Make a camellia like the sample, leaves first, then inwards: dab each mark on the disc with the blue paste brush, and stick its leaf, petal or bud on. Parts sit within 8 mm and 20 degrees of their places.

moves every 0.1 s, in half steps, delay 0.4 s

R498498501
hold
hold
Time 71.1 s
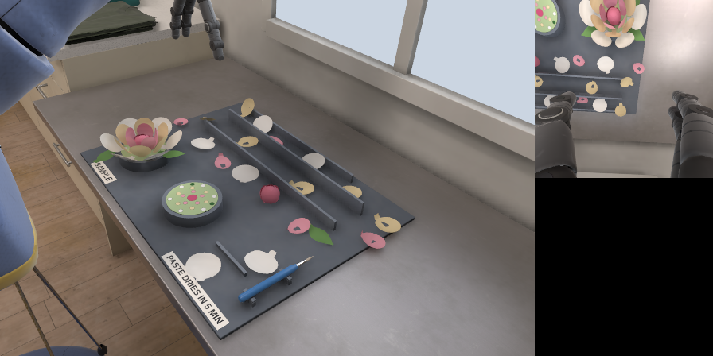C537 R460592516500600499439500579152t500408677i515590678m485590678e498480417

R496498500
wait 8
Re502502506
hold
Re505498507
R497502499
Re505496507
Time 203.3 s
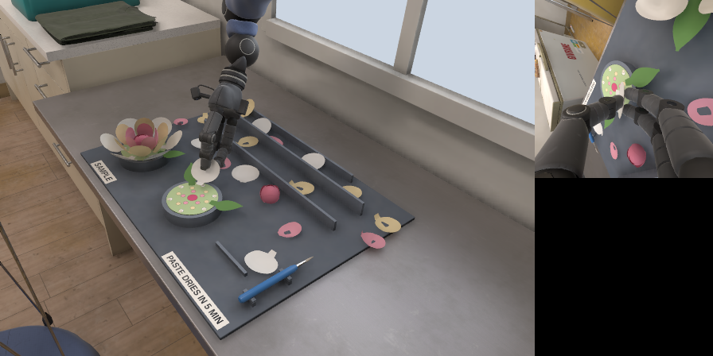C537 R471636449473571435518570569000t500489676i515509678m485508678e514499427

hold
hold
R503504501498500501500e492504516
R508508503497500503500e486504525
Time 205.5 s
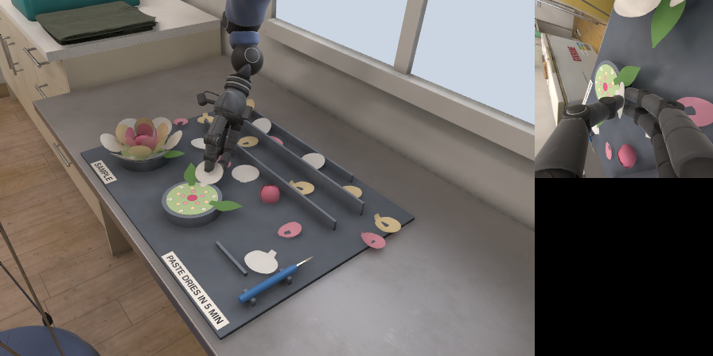C537 R472641453472568432519573565000t500489676i515509678m485508678e508496444

Rt500497500i500503500m500503500
Rt500497500i500504500m500505500
Rt500495500i500505500m500508500
Ri500505500
Rt500497500
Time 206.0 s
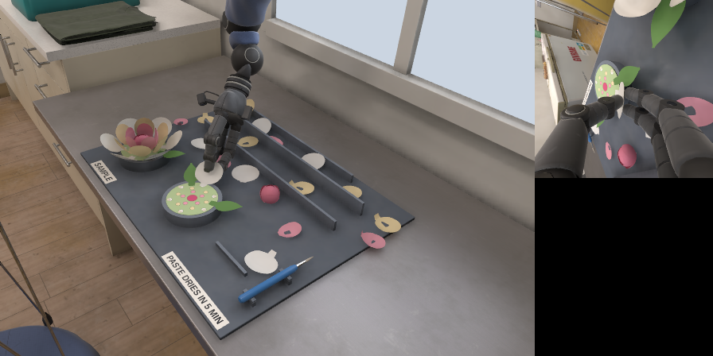C537 R472641453472568432519573565000t500487676i515510678m485509678e508496444

hold
hold
R499494503
R500490506
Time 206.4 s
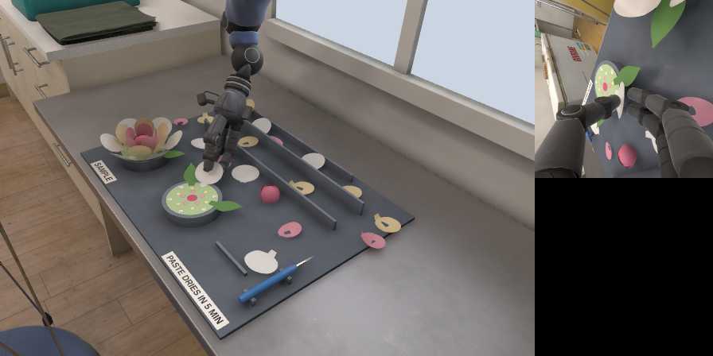C537 R472641453472568432519573565011t500483676i515516678m485516678e508496444

R503484512
R504480516
R506476521e491482525
R509470527e489474531
R510464520508492503500e502466510
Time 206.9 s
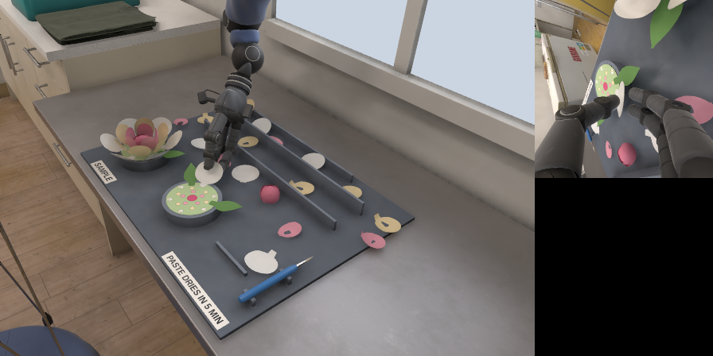C537 R473640453472568432519573565013t500482676i515517678m485517678e507496444

R513462495520480511500e525450462
R517468472534466519500
R518480460544456523500
R519492458548448523500
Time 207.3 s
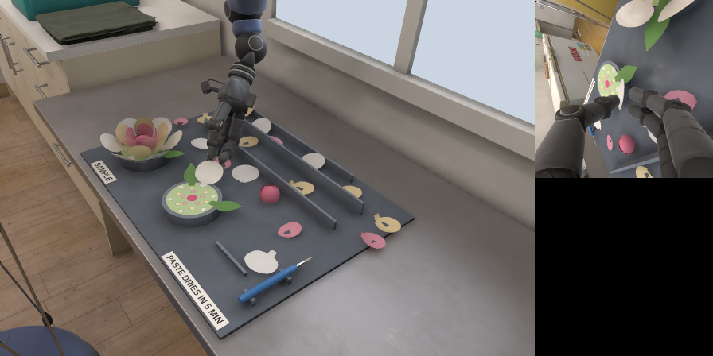C537 R475635459472568432518573566013t500482676i515517678m485517678e506492447

R520500459548444522500e539454394
R519504462546440518500
R519508462545438514500
R518510460542438509500e525492377
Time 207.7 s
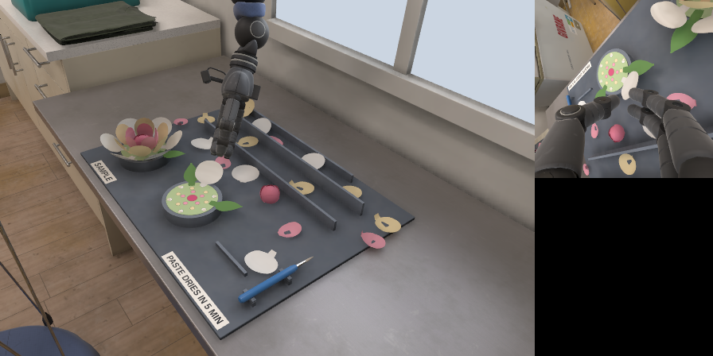C537 R479630453478581445488554583013t500482676i515517678m485517678e515480433

R520514459539440506500
R518516460536442503500e514512369
R517520463534444499500e506538355
R516522465531448496500e498552347
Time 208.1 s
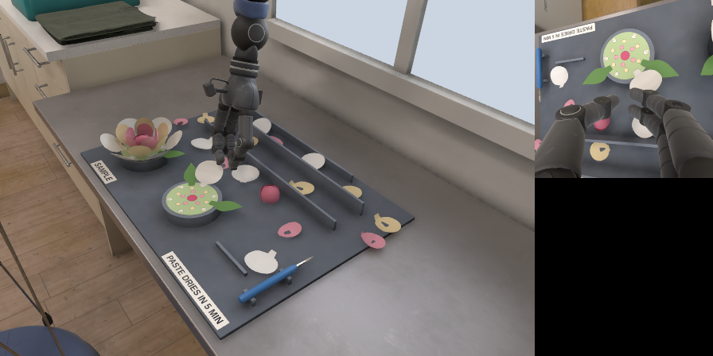C537 R484633446486593466445521581013t500482676i515517678m485517678e522471411

R513522469526454494500e491552361
R510522477519464494500e487544395
R507522484515474494500e488532429
R503518492509484496500e491526456
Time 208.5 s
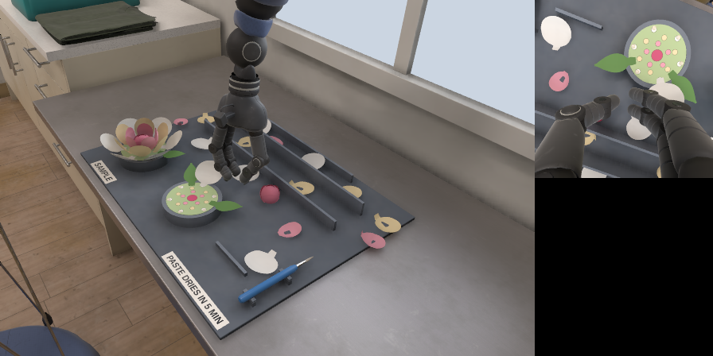C537 R488637438494599487416502554013t500482676i515517678m485517678e526474383

R500510496e495516472
R499504498e496514484
hold
hold
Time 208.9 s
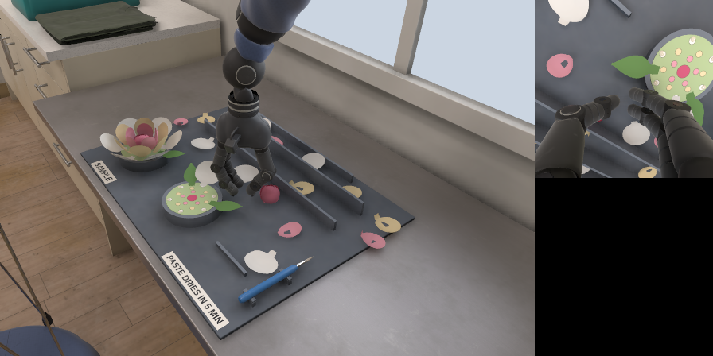C537 R491642434500600499405500532013t500482676i515517678m485517678e524483362

hold
hold
R496500491502506499500
R494502481502514499500e493508473
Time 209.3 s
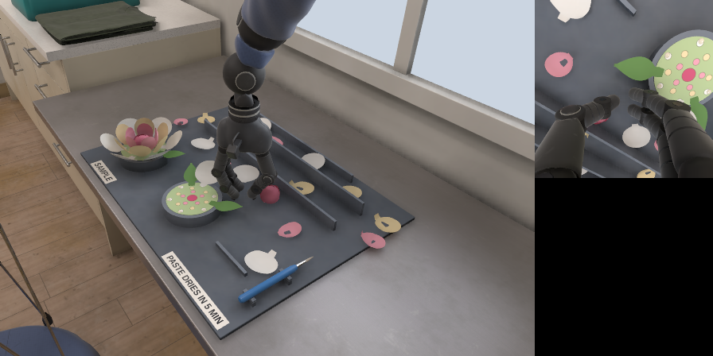C537 R491644434500600500405500530013t500482676i515517678m485517678e523486358

R496500480500514500500e492512471
R497498486500510500500e493514477
R497498493500508500500
R497496493500508500500
R498496494500508500500
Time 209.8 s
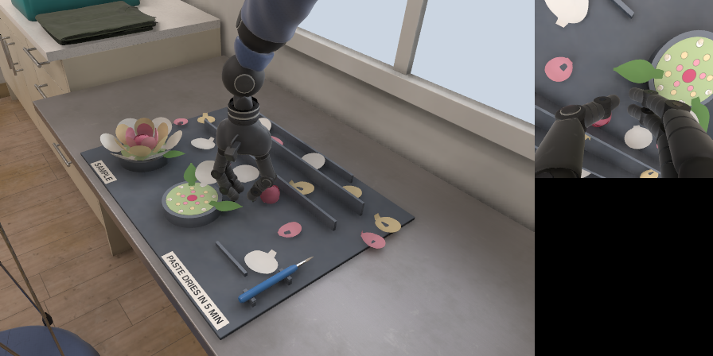C537 R491644433500600500406500533013t500482676i515517678m485517678e523486356

R497498493499508498500
R497498493499508498500
R496496491500508500500
R496496491500508500500
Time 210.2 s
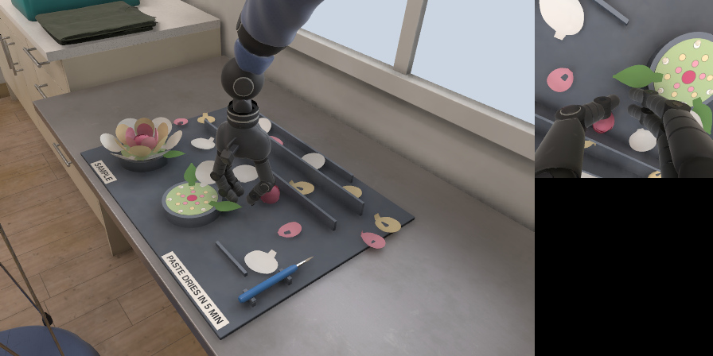C537 R491644430500600500409500541013t500482676i515517678m485517678e522488352

R496496491500510500500
R497498493500508500500
R497498493500506500500
R498498494500504500500
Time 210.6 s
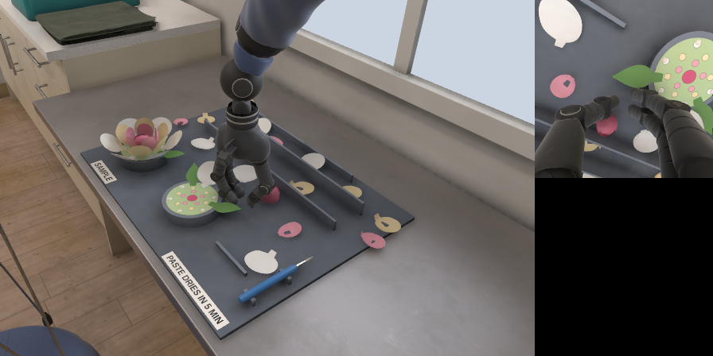C537 R491644429501600500411500546013t500482676i515517678m485517678e522488351

hold
R497496499
hold
hold
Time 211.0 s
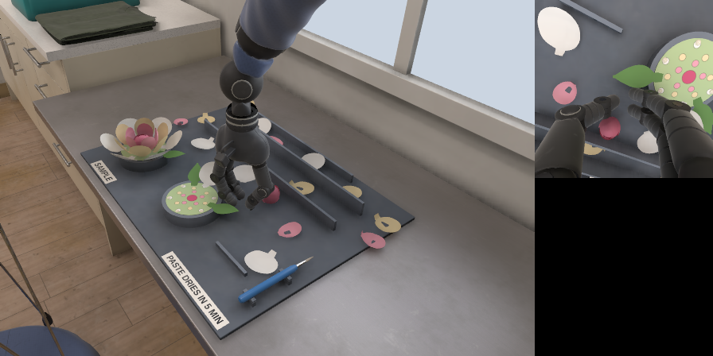C537 R491644427500600500414500551013t500482676i515517678m485517678e521487349

R497496497500504500500
R497496493502510499500
R496496484502516499500
R494496481500520500500
R490496476500526500500
